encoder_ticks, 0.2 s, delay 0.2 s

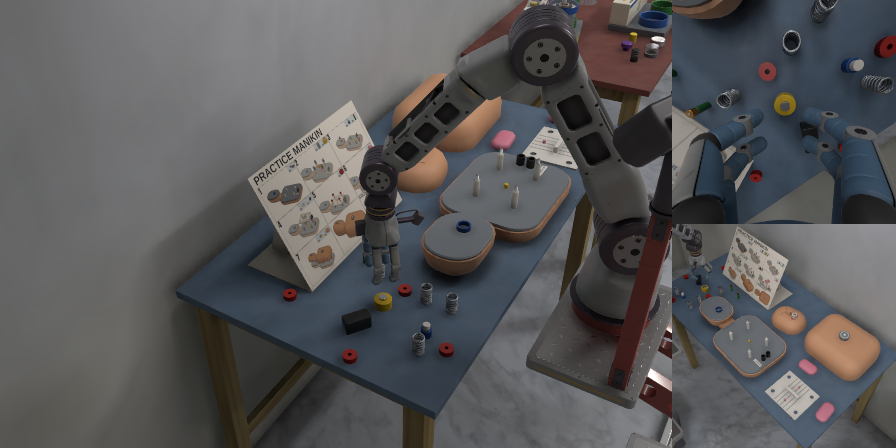R joints -24 24 116 0 40 -111, 739 194 108, 1 0 -100, -71 70 -1, 43, tips 18 -30 147, 18 29 146, -18 29 146, -18 -29 146. Torso joints 367. Base. Camera 129 1196 1108, 47 -65 -60, -83 -55 -5
1777,2316,3369,2044,2501,784,43,18,-30,147,18,29,146,-18,29,146,-18,-29,146,367,0,0,2048

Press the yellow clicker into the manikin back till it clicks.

1770,2306,3392,2044,2488,791,44,18,-30,147,18,31,146,-18,31,146,-18,-31,146,325,0,0,2048
